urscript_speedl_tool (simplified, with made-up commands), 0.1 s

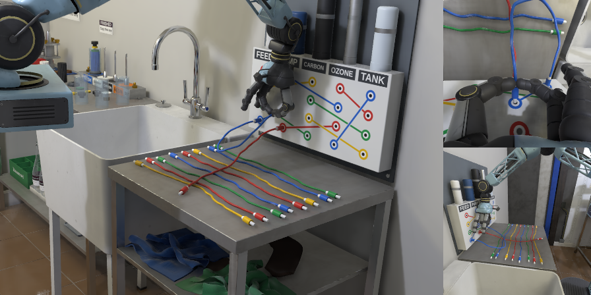R 180 444 1783, -6 99 14, -65 -14 75, 0, tips 0 -15 158, 30 95 176, 0 7 161, -30 95 176. Base. Camera 1436, 1 30 95, 100 -5 0

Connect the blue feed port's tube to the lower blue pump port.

speedl(in_tool([-0.026, -0.001, 0.015, 0.00, 0.00, 0.00]), a=5)
rq_move(255)
set_thumb([0.000, 0.000, 0.000])
set_index([0.000, 0.000, 0.000])
set_middle([0.000, 0.000, 0.000])
set_ring([0.000, 0.000, 0.000])
set_base([0.000, 0.000, 0.00])
